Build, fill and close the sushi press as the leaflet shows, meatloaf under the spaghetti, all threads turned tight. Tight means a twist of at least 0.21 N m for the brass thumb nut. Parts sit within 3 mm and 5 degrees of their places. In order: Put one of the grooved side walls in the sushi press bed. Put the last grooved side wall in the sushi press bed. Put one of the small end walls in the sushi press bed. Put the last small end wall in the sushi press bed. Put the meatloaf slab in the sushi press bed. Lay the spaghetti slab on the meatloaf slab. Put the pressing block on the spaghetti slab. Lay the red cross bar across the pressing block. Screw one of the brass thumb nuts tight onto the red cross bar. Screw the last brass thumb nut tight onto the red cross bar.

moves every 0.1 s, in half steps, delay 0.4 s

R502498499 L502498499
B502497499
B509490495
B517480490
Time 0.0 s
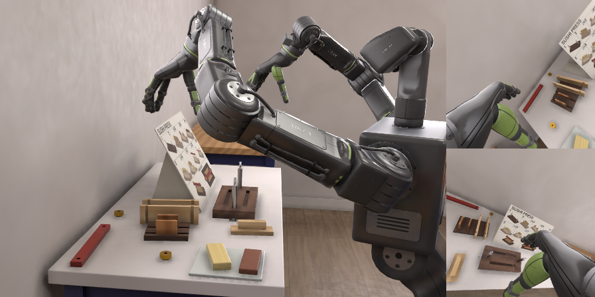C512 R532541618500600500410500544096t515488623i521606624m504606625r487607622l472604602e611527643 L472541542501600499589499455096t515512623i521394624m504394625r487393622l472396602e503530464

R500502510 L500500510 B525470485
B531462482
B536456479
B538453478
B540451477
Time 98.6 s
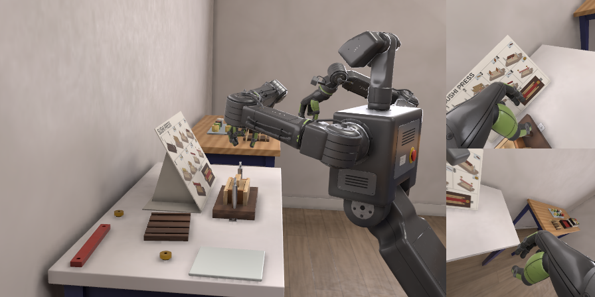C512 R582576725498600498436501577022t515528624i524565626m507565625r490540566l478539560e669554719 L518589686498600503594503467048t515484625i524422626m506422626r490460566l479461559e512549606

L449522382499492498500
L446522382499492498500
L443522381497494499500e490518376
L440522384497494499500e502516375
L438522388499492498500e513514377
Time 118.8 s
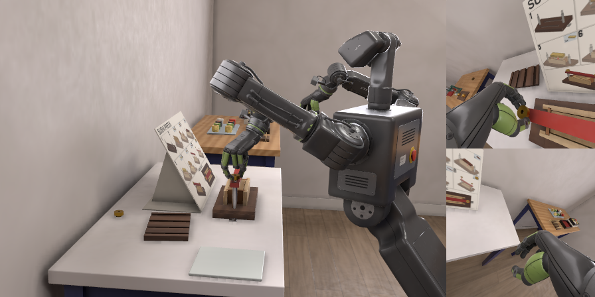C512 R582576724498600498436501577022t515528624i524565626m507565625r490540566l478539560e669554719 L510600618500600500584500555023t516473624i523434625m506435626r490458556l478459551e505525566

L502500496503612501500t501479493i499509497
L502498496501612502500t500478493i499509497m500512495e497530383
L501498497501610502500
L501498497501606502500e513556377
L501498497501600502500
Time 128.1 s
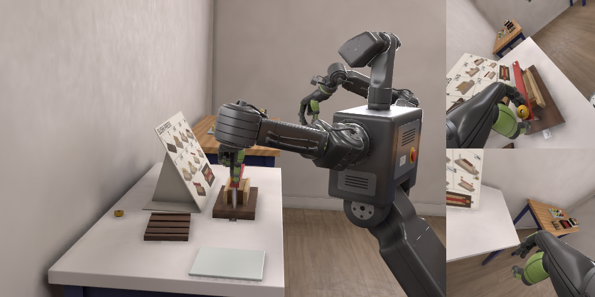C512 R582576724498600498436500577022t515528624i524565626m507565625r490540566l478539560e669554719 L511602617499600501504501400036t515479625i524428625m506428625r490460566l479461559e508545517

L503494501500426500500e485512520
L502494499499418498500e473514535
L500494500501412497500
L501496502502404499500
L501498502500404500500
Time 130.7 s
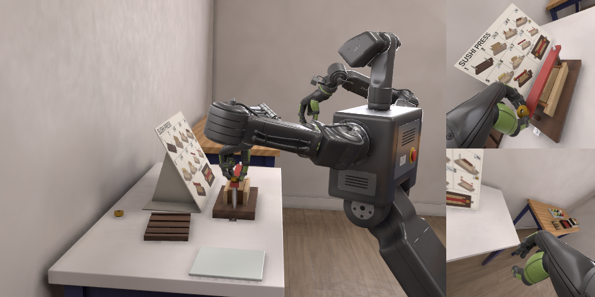C512 R582576724498600498436500577022t515528624i524565626m507565625r490540566l478539560e669554719 L511602618501600500570500428021t519470624i523434625m505434624r490460563l479461557e502546529

Lt498474490m500513495r500499497l500499498
Li498514496l500499498
hold
L498498497500506500500t503473489r499499499l500499498
L496498498501518502500
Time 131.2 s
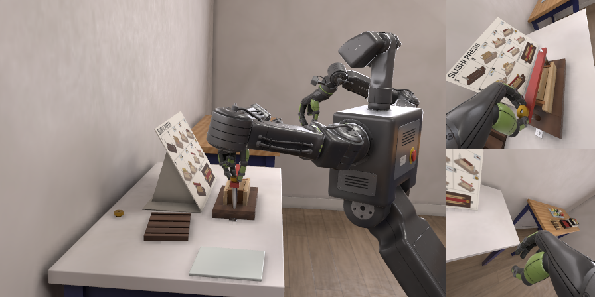C512 R582576724498600498436500577022t515528624i524565626m507565625r490540566l478539560e669554719 L511602618501600500562500421021t514470624i524436625m506433625r490460559l479460554e504549523

L496498498501528502500
L496498498501532502500r500499499
L496498498501532502500
L498498497500532500500
L497498499498532501500
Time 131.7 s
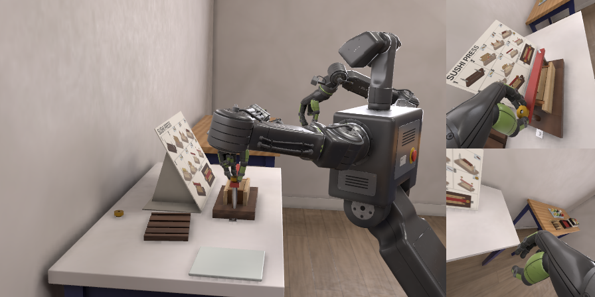C512 R582576724498600498436500577022t515528624i524565626m507565625r490540566l478539560e669554719 L511602618500600501555500417021t515470624i525436625m506434625r490458557l478459551e504549522

L497498499501532502500
L499498498501532502500
L499498498500532500500
L499498498500532500500
L499498498501532502500
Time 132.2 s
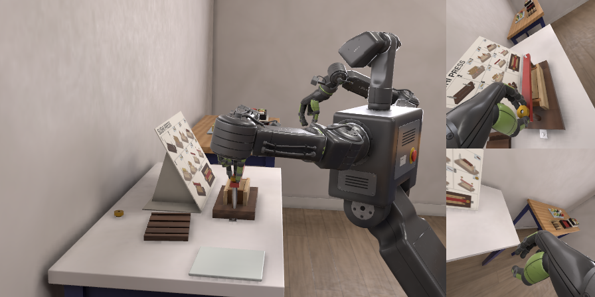C512 R582576724498600498436500577022t515528624i524565626m507565625r490540566l478539560e669554719 L511602618500600500529500404021t516470624i524435625m505434625r490458556l478458551e506552518

L499498498501526502500t497473489i497515495
hold
hold
hold
L501496497t497486496i499508498m501506498
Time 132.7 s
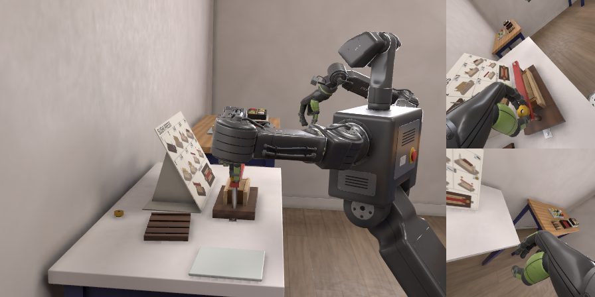C512 R582576724498600498436500577022t515528624i524565626m507565625r490540566l478539560e669554719 L510602618500600501500501400021t518470624i524435625m505435625r490458556l478458551e506554517

L501494497500496500500t501500500i501500500m500501500
L502494499499478498500t500502500i500498500m500498500e502488499
L502492499500462500500t499504500i500496500m500496500
L502492499500472500500t498508500i499493500m500492500r500501502l500501501
L502496499500490500500t497508500m500494500r500503503l500502505
Lt497505500i500497499m501497500r500502506l500501504
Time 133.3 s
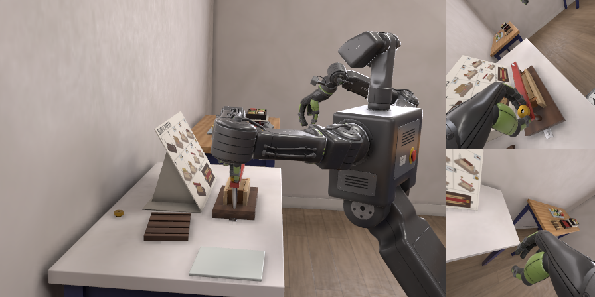C512 R582576724498600498436501577022t515528624i524565626m507565625r490540566l478539560e669554719 L510601618500600501501501400023t519472624i524433626m505434625r490458556l478458551e506554517

Lt498501500l501502504
L502500499t499494500i500506500m501504500r500500506l501501505
L504504499t499495500i500504500
L504506499500504500500t499496500i500504500m500505500
L502504499500508500500t500497500i500505500m500505500
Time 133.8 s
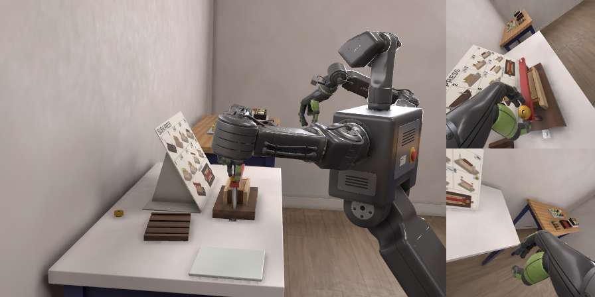C512 R582576724498600498436500577022t515528624i524565626m507565625r490540566l478539560e669554719 L510600618500600500518500402039t516480624i524426625m506427625r490460561l478460555e506552517

L502500499500514500500t500497500m500505500
L502498499500528500500t500497500i500504500m500499500
L501500497500544500500t500501500i500505500m500499500
L501500497500552500500t500496499i500503499m500504499
L501498497500552500500t501485496i499508498m500509497r500499498l500499498
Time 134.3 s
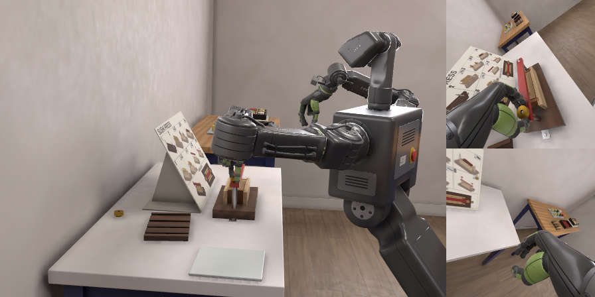C512 R582576724498600498436500577022t515528624i524565626m507565625r490540566l478539560e669554719 L511602618500600500514500401027t515474624i524433625m506433625r490460566l479461559e506552517

L499498498500552500500t502474491i498512495m499513495r500500497l501500497
L499498498501552502500t501478493i498510497m499511496r500500497l501500497e487498523
L501498497501554502500t499480494r500500497l501499498
L501498497501554502500t497477492i498512496m500510496r500500497l501499498
L503498498500554500500t496475491i498515495m501512495r500500497l500500498
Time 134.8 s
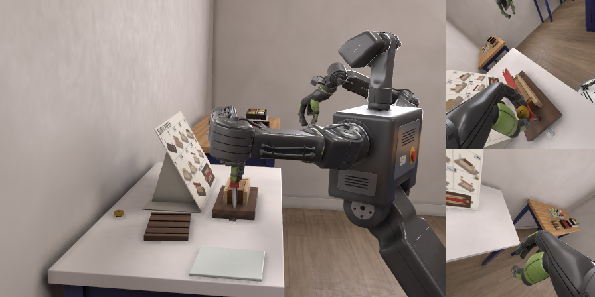C512 R582576724498600498436500577022t515528624i524565626m507565625r490540566l478539560e669554719 L511602618500600500472500404023t517472624i524436625m506434625r490460564l479461558e505554519

L502498496498550501500t495472489i498517494m501512495r500500497l500500498
L502498496498540501500t494472489l500500498
L502498496500526500500t492473489r500499498l500499498
L499498498501488502500r500499498l500499498
L497498499501478502500t492473489i499513496m500513495
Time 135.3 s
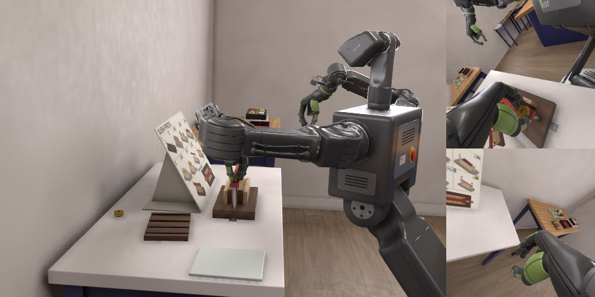C512 R582576724498600498436501577022t515528624i524565626m507565625r490540566l478539560e670554719 L510602618500600501430501429020t521471624i523435625m505436625r490460560l479460554e501555527

hold
Lt493473489m500515494r499499499l500499499
hold
L497498502500506500500
L495498503501518502500t492473489i497512496r500498499
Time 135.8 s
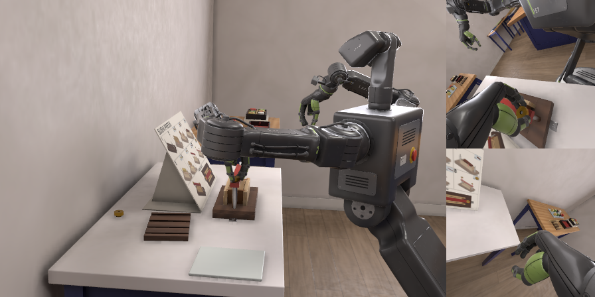C512 R582576724498600498436500577022t515528624i524565626m507565625r490540566l478539560e670554719 L511602617500600501426501433019t519470624i524438625m506435625r490459557l478459552e500555529

L495498503499528503500
L495498503499532503500
L495498503501528502500
L495498503501518502500t489473489i498513495m500514494
L500500500500492500500
Lt486473488
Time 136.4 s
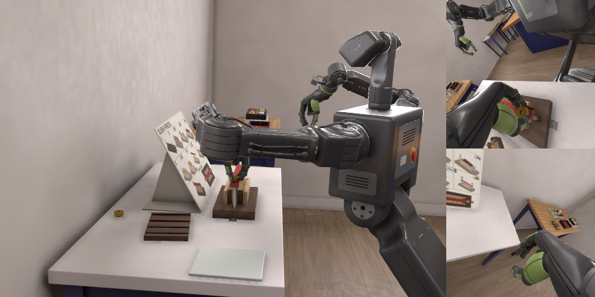C512 R582576724498600498436500577022t515528624i524565626m507565625r490540566l478539560e669554719 L511602617500600500419501442019t520470624i524437625m506435625r490457556l478458551e499556532

hold
L498498501
hold
Lt495485495i499506498m500508497
L498496501t499499500i500501500m500501500
